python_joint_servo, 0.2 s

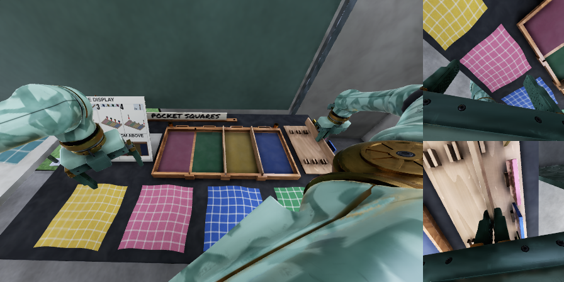R joints 66 94 -103 55 138 -68 7, 209 -757 868, -1 0 -100, -59 -81 0, 5. L joints 99 22 -92 102 127 -108 114, 440 52 1032, 0 0 -100, 0 -100 0, 110. Torso joints 350. Base. Head -35 48. Camera 126 -46 1384, 55 -38 -74, -58 -82 0
right.servo_j([1.158, 1.640, -1.802, 0.965, 2.408, -1.179, 0.120])
right.gripper.move(0.005)
left.servo_j([1.736, 0.381, -1.601, 1.774, 2.220, -1.883, 1.995])
left.gripper.move(0.110)
torso.move(0.350)
base.move(0.000, 0.000, 0.000)
head.move(-0.613, 0.839)

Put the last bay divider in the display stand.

right.servo_j([1.184, 1.705, -1.713, 1.063, 2.322, -1.259, 0.229])
right.gripper.move(0.000)
